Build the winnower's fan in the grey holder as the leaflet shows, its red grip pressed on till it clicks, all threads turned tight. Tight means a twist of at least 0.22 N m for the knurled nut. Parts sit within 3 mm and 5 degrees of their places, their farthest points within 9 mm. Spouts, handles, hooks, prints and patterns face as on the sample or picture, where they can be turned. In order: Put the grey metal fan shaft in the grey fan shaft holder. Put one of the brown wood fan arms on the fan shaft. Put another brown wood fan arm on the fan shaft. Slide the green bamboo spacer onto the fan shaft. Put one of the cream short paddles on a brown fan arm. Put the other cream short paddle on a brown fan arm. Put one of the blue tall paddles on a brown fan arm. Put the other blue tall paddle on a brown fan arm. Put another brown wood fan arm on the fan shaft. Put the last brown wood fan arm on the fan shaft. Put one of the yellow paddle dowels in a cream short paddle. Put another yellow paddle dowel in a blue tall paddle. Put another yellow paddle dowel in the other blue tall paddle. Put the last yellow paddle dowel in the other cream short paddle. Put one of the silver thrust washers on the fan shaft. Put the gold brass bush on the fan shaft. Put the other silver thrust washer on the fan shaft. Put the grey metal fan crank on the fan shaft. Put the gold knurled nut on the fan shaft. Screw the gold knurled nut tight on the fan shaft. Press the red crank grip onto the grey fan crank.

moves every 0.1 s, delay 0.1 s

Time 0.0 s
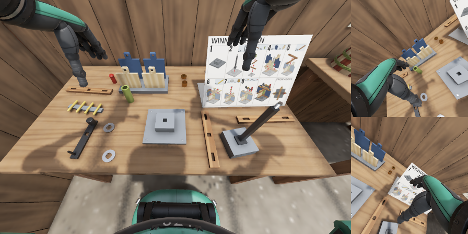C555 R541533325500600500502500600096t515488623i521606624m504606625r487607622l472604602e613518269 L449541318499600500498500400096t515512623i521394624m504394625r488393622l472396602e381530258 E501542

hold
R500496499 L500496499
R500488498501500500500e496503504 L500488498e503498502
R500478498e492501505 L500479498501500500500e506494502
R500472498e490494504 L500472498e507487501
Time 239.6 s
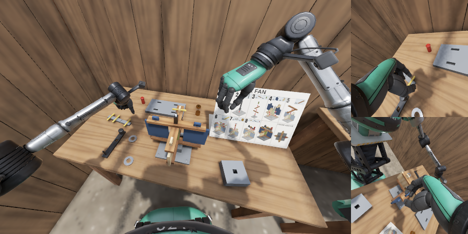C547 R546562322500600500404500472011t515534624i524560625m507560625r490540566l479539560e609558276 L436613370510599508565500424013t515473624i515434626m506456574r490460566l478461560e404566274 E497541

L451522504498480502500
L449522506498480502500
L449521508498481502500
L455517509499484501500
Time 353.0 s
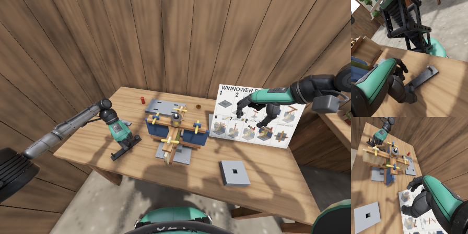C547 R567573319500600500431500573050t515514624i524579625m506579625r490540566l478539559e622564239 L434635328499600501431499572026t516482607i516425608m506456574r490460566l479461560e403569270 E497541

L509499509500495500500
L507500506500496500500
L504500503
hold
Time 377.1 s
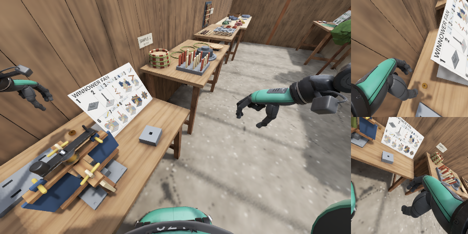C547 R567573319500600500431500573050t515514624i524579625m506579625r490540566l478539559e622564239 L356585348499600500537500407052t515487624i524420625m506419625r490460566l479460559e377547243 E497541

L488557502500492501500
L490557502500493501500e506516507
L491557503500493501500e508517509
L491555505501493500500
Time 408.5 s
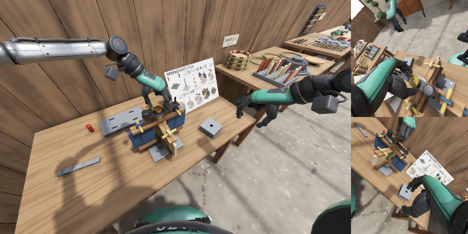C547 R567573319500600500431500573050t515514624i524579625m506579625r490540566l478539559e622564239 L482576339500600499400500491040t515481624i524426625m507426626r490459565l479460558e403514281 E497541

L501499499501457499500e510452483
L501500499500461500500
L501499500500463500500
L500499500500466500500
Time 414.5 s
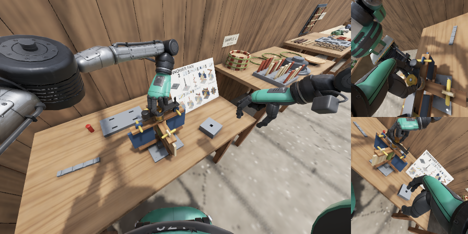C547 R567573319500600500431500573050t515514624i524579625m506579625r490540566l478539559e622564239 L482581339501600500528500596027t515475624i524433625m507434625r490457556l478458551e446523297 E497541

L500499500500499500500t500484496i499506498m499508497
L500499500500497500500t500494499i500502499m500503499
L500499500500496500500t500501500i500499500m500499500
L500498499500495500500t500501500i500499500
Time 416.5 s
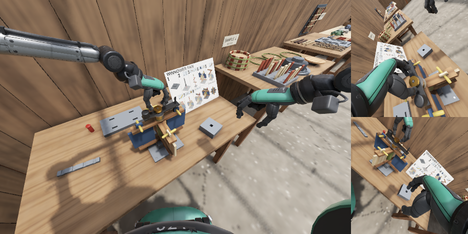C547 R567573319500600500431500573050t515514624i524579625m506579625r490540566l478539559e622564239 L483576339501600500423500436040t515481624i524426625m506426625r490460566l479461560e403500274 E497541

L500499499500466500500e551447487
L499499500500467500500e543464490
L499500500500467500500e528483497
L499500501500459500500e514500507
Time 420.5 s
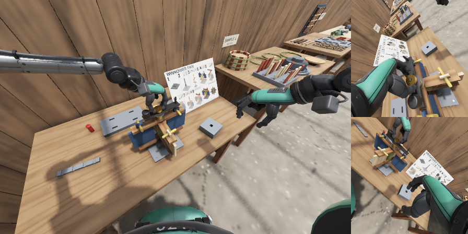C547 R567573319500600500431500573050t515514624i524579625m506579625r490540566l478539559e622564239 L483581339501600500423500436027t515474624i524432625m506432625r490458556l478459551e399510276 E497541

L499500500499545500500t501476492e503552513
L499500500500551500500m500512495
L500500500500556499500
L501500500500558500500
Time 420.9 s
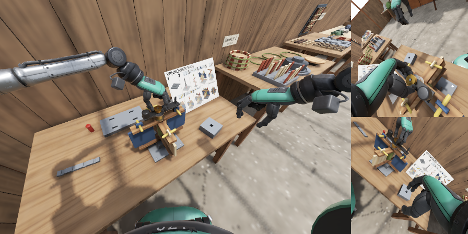C547 R567573319500600500431500573050t515514624i524579625m506579625r490540566l478539559e622564239 L482581339500600500400500495027t515474624i524433624m505432625r490457556l478459551e400529281 E497541

L502500500500559500500
L502500499500559500500t501474491e554498527
L501500499500559501500
L501499499501559502500e559491519
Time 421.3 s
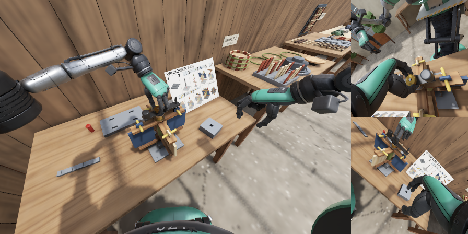C547 R567573319500600500431500573050t515514624i524579625m506579625r490540566l478539559e622564239 L482581339502600500428502569026t515474624i524433624m505432625r490457556l478459551e417533291 E497541

L501500499501558501500
L501500499501557501500e549484508
L500499500500549502500
L500499500501539503500
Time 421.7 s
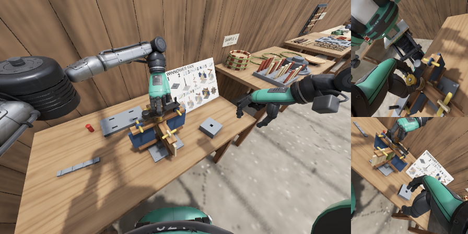C547 R567573319500600500431500573050t515514624i524579625m506579625r490540566l478539559e622564239 L482581339503600499499501600026t515473624i524433624m505432625r490457556l478459551e438530297 E497541

L499499500501524502500
hold
hold
hold
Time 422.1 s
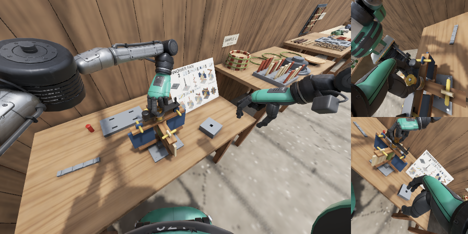C547 R567573319500600500431500573050t515514624i524579625m506579625r490540566l478539559e622564239 L482581339502600499527500596026t515473624i524433624m505432625r490457556l478459551e445524297 E497541

hold
L500499500500499501500t500484495i499507498m500509497e503496499
L500499500500498501500t500496499i500502499m500502499
L500499499500497500500t500501500i500499500m500499500
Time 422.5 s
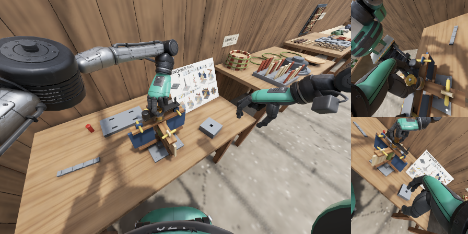C547 R567573319500600500431500573050t515514624i524579625m506579625r490540566l478539559e622564239 L482582340500600499526501596027t515474624i524433624m505432625r490457556l478459551e446523297 E497541

L501499499501495500500t500501500i500498500m500498500
L501495499501486500500t500501500i500498500m500498500
L500491500500475500500t500501500i500497500m500497500
L499489500500460500500t500502499i500496500m500497500e475497499
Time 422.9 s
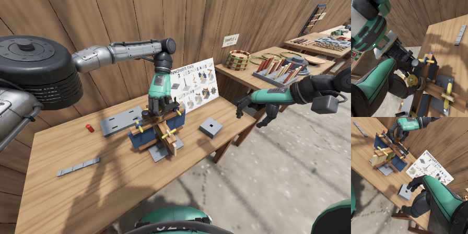C547 R567573319500600500431500573050t515514624i524579625m506579625r490540566l478539559e622564239 L482580339500600500512500599033t515477624i524430624m505430625r490457556l478459551e445523297 E497541

L499490500500449500500i500497500e461494495
L499493500500443500500t500503500m500498500r500502504l500500503e450491490
L499497500500441499500i500500501r500501503l500501503e443491484
L499500499500441499500i500499501m501499500r500502507l501502506
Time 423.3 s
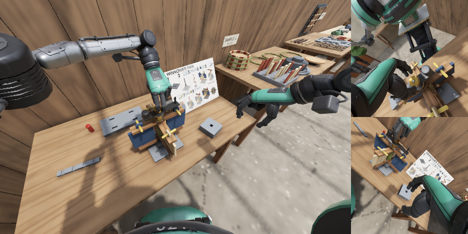C547 R567573319500600500431500573050t515514624i524579625m506579625r490540566l478539559e622564239 L483577339499600500444500583038t515480624i524427624m505426625r490458558l478459553e431521295 E497541

L500499499500441499500l500501503e444490474
L500500500500441499500r500500504l500500503e451484471
L500500500501441499500r500500502l500500502
L500499499501443499500r500500502e472469470
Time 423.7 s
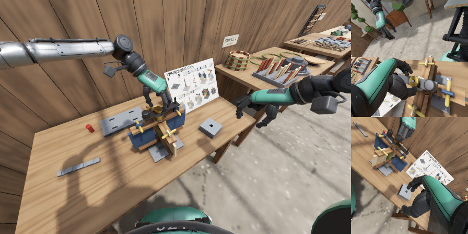C546 R567574319500600500431500573050t515514624i524579625m506579625r490540566l478539559e622565239 L483578340500600499401500515040t515481624i524426625m506426625r490459564l478460557e410517286 E497541

L500501499501446499500
L500500500501453500500l501500501e505453479
L502498500501462500500
L501500499500467500500e536444486
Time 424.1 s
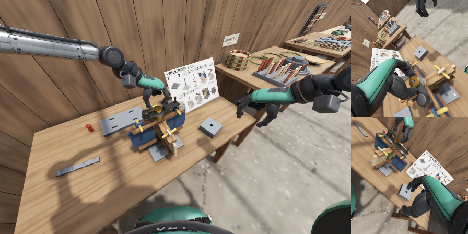C547 R567573319500600500431500573050t515514624i524579625m506579625r490540566l478539559e622564239 L483577339501600500415501447040t515481624i524426625m506426625r490459566l479460559e404501275 E497541

L500500499500469500500l500501501e541450487
L498499500500471500500e533466490
L499500500500474500500e522482495
L500500501500475500500e516490498
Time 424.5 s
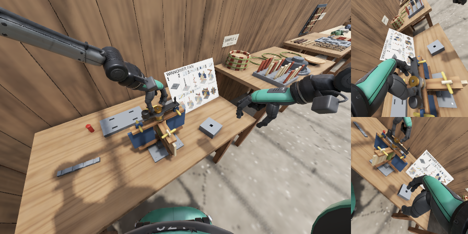C547 R567573319500600500431500573050t515514624i524579625m506579625r490540566l478539559e622564239 L483577339501600499444500417040t515481624i524426625m506426625r490459566l479461560e417483271 E497541

L500500501500476500500e511495501
L501500500500472500500e505502505
L501500500500460500500e502512514
L501500500501448500500e505522524
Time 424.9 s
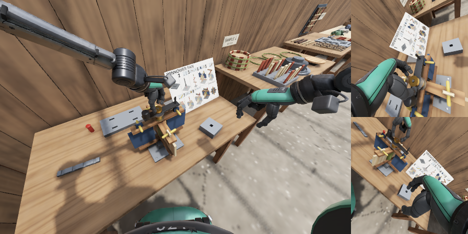C547 R567573319500600500431500573050t515514624i524579625m506579625r490540566l478539559e622564239 L483577338501600499478499402040t515481624i524426625m506426625r490459566l479461560e422480271 E497541

L500499501501441499500e514526530
L500500500500440499500
L500500500499441500500e536520526
L501501499499441500500e529536530
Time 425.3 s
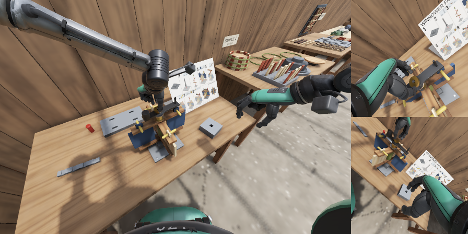C547 R567573319500600500431500573050t515514624i524579625m506579625r490540566l478539559e622564239 L482577339502600500556499417040t515481624i524426625m506426625r490459566l479461560e427489281 E497541

L501506498499441500500e525543529
L499511499499444500500
L500512499499455500500e528522513
L500510499499468500500e521513507
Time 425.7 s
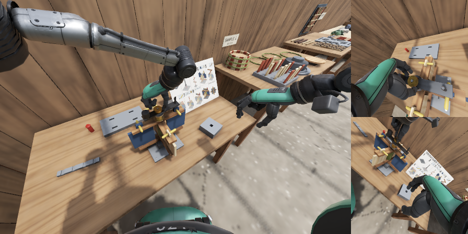C547 R567573319500600500431500573050t515514624i524579625m506579625r490540566l479539559e622564239 L482580339501600500598499482040t515481624i524426625m506426625r490459566l479461560e439503291 E497541

L500505499500484500500
hold
L500499499500500500500
hold
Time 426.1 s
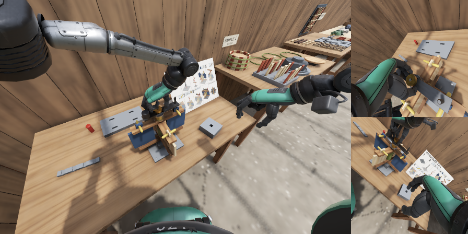C547 R567573319500600500431500573050t515514624i524579625m506579625r490540566l478539559e622564239 L482582339501600500600499503040t515481624i524426625m506426625r490459566l479461560e444506293 E497541

L500500500500503500500t500497500i500504500m500503500
L500500500500513500500t500496500i500505500m500504500
L500500500500526500500t500496500i500505500m500504500
L500500500500540500500t500497500i500505500m500504500
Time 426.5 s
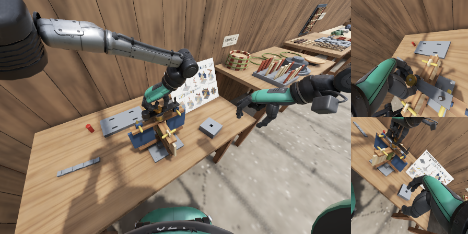C547 R567573319500600500431500573050t515514624i524579625m506579625r490540566l478539559e622564239 L482582339500600500600500491034t515478624i524430625m506429625r490459566l479461560e443505293 E497541

L499500500500550500500t500497500i500505500m500504500e465492492
L499499500500554500500t500502500i500503500m500504500
L500499500500555500500t500490498i499506499m500504499l500500499
L501499500500555500500t502472492i498514496m499510496r500500497l501499498
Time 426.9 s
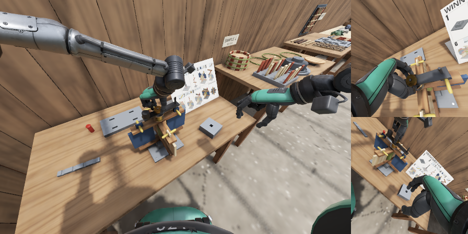C547 R567573319500600500431500573050t515514624i524579625m506579625r490540566l478539559e622564239 L482582339500600499571499429030t515478624i524433626m506433625r490459566l479461560e431502290 E497541

L501500499500555500500t504458482i497521492m499517492l501500497e453500480
L500500499500555500500t504462484r500500497l501499497
L500500499500554499500t506460482i496523491m500518492r500500497e457508478
L500500500500551499500t505460481i496525490r500500497l500500498
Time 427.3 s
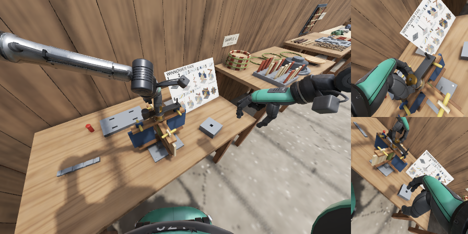C547 R567573319500600500431500573050t515514624i524579625m506579625r490540566l478539559e622564239 L483582339500600499500499400025t515473624i524433626m506434624r490460562l479460556e412502282 E497541

L500500499500548500500t505464484i497522492m500516493r500500497l500500498
L501500500500541500500r500500497l500500498
L501500500500533499500t503471489i497518494m499512495l500499498e490508495
L501499500500519499500t503472489r500499497l500499498
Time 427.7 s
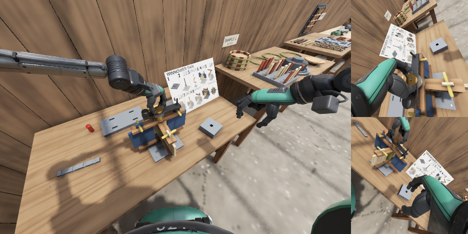C547 R567573319500600500431500573050t515514624i524579625m506579625r490540566l478539559e622564239 L483582339501600500442500419025t515474624i525433625m507434624r490460559l479460554e401507276 E497541

L501499500500508500500l500499498
L501499500t504469488i497519494
Lr499499499l500499499
Lt504465486i497521493m500514494
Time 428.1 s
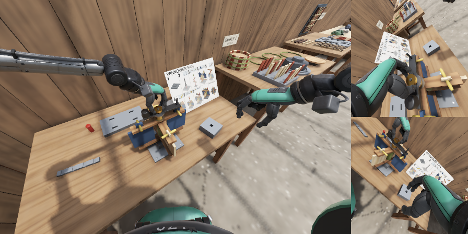C547 R567573319500600500431500573050t515514624i524579625m506579625r490540566l478539559e622564239 L483582339502600499432501426026t515474624i524433626m506434624r490459556l478459551e400508276 E497541

Lt503471489i498518494m500511495r500498499
L500499499500506500500
L501499499500515500500
L501500499500525500500t504467487i497520493m500513494
L500500500500531500500t503471490i497518494m500511496
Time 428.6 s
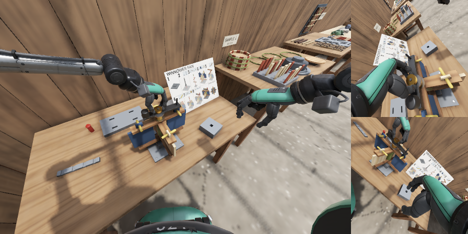C547 R567573319500600500431500573050t515514624i524579625m506579625r490540566l478539559e622564239 L483582339502600500426501433026t515474624i524433626m506434624r490457556l478458551e399510276 E497541

L500499499500529500500
L501499499500523500500
L501499499500514500500
hold
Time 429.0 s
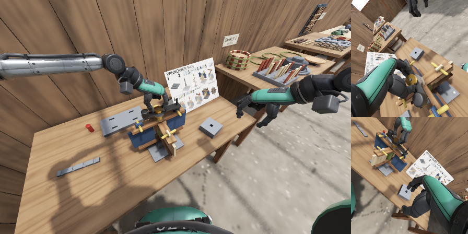C547 R567573319500600500431500573050t515514624i524579625m506579625r490540566l478539559e622564239 L483582339501600499407501465026t515474624i524433626m506434625r490457556l478458551e398519278 E497541

Lt504469488i497519494m500512495
hold
Lt505465485i497521492m500514493
Lt506459481i497524491m500517492
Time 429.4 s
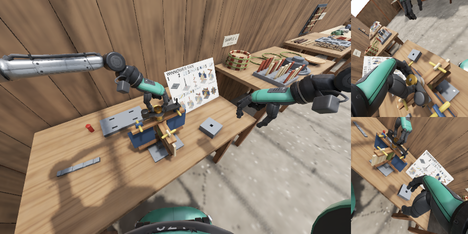C547 R567573319500600500431500573050t515514624i524579625m506579625r490540566l478539559e622564239 L483582339501600499405501469026t515474624i523433626m506434625r490457556l478458551e399520278 E497541

L500499499501506500500
L500499499501514500500e505503505
L501499499500523501500t505461482i497523491m499516493
L501499499500530501500
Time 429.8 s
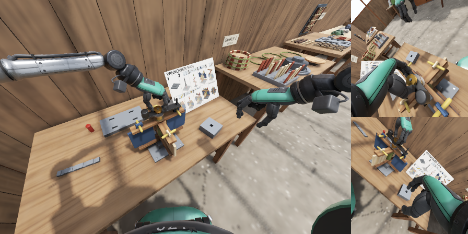C547 R567573319500600500431500573050t515514624i524579625m506579625r490540566l478539559e622564239 L482582339501600500402501482025t515474624i524433625m506434624r490457556l478458551e399521279 E497541

L501499499500530500500
L500499499500524500500t504468487i498520493m500512495
L500499499500514500500t504465485i498521492m501513494
L500499499500506500500t504461483i497524491m500515493
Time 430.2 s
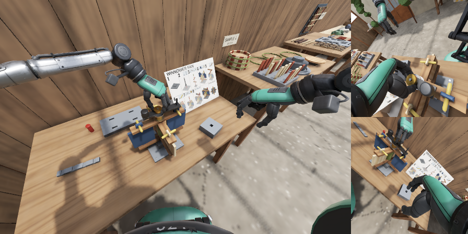C547 R567573319500600500431500573050t515514624i524579625m506579625r490540566l478539559e622564239 L482582339501600500402501518025t516474624i524433626m505435624r490457556l478458551e405526284 E497541

Lt504460481i497525490m500516492
Lm500516493
hold
L500499499500501500500
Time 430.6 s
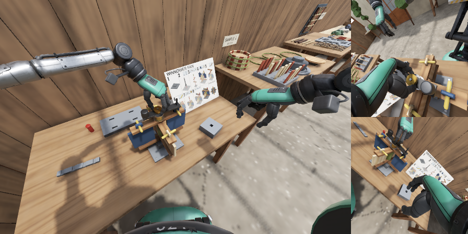C547 R567573319500600500431500573050t515514624i524579625m506579625r490540566l478539559e622564239 L482582339501600500402501521025t515474624i526433625m506435624r490457556l478458551e406526285 E497541

L500499498500507500500
L500499498500514500500e511500507
L500499499500524500500
L500499499500532500500
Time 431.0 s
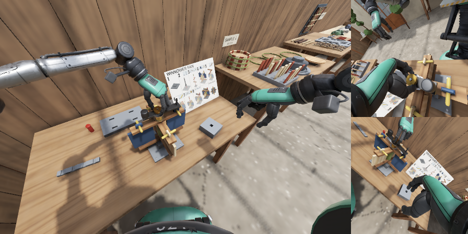C547 R567573319500600500431500573050t515514624i524579625m506579625r490540566l478539559e622564239 L482582339501600500406501533025t515474624i527433625m506435624r490457556l478458551e408526287 E497541

L501499499500530500500
L500499499500523500500
L500499498500513501500e514498506
L499499498500506501500
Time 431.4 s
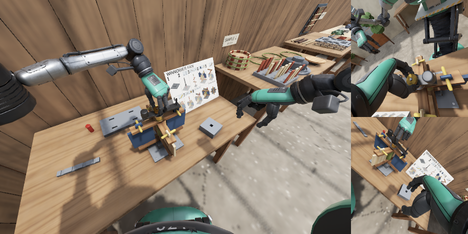C547 R567573319500600500431500573050t515514624i524579625m506579625r490540566l478539559e622564239 L482582339501600500424501565025t517474624i526433625m506435624r490457556l478458551e418529292 E497541

hold
hold
L499499499500507500500
L499499499500516500500
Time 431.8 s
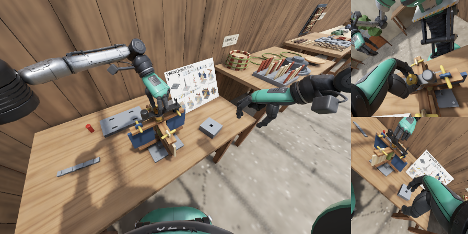C547 R567573319500600500431500573050t515514624i524579625m506579625r490540566l479539559e622564239 L482582339500600500426500568025t517474624i526433625m506435624r490457556l478458551e419528292 E497541

L500499499500526500500
L500499499500531500500e532498510
L500499499500529501500
L499499499500522501500
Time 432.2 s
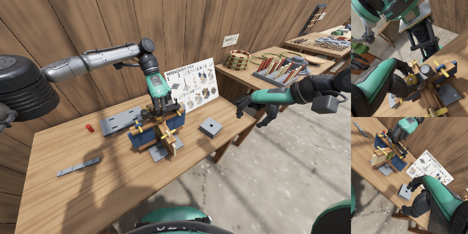C547 R567573319500600500431500573050t515514624i524579625m506579625r490540566l478539559e622564239 L482582339501600500455501589025t518474624i526433625m506436624r490457556l478458551e428529295 E497541

L499499499500513500500
Lt501459481i494526490m499514494
hold
hold
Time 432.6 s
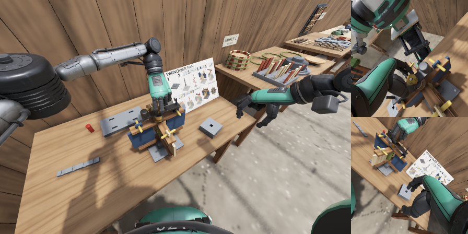C547 R567573319500600500431500573050t515514624i524579625m506579625r490540566l478539559e622564239 L483582339501600500469501595025t519474624i525433626m505436624r490457556l478458551e434528297 E497541

L499499499500510501500
L499499499500519501500
L499499499500524500500
L499499499500523500500t499459481i496526489m501513494
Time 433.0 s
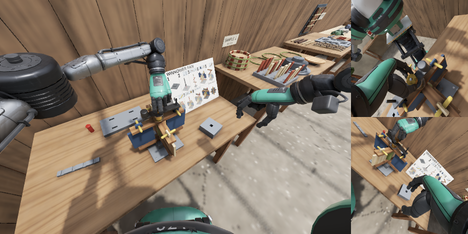C547 R567573319500600500431500573050t515514624i524579625m506579625r490540566l478539559e622564239 L482582339500600500485500599025t519474624i524432626m505436624r490457556l478458551e437528297 E497541

L499499499500516500500
hold
hold
hold
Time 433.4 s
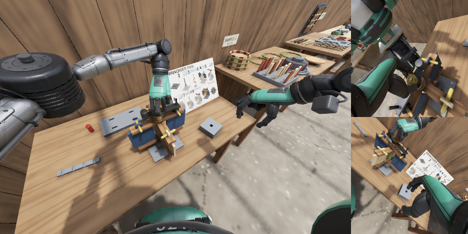C547 R567573319500600500431500573050t515514624i524579625m506579625r490540566l478539559e622564239 L482582339500600499503501600025t519474624i524433625m506436624r490457556l478458551e441528297 E497541

L499499500500499500500t498478493i498514496m500507497
L499499500500498500500t501500500i500501500m500501500
L499499500501497500500t500501500i500499500m500499500
L499499500501495500500t500501500i500499500m500499500e495496499
L499495500500487500500t499501500i500498500m500498500
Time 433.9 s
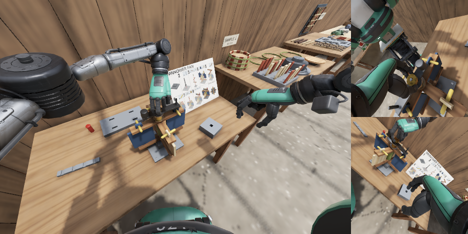C547 R567573319500600500431500573050t515514624i524579625m506579625r490540566l478539559e622564239 L483582339500600500500500600029t520477624i524431626m506435625r490457556l478458551e441529298 E497541

L499491500500478500500t500502500i500498500m500498500
L499489500500465500500t498506500i500494500m500492500r500502504l501502502
L499490500500455500500t497505500i500496500m501491500l501503503e459494491
L499493499500450499500t497502500m501495501r500502507l500502505
